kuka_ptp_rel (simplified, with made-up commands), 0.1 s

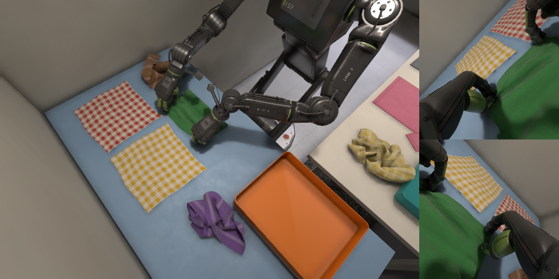R joints 31 18 -28 84 19 -67 15, 583 -162 25, 1 0 -100, 98 18 1, 26, tips 15 26 124, 24 67 126, 7 68 126, -9 40 65, -21 39 59. L joints 50 16 -65 76 24 -63 47, 579 38 14, 0 0 -100, -98 18 0, 0, tips 16 -46 121, 24 -54 124, 6 -53 124, -10 -43 56, -22 -42 51. Torso joints 440. Base. Camera 869 363 830, -34 -32 -88, -76 65 5

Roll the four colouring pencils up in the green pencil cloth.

R: PTP_REL {A1 -0.08, A2 -0.03, A3 -0.02, A4 -0.26, A5 -0.03, A6 0.31, A7 -0.06}
R: GRIP(26.6)
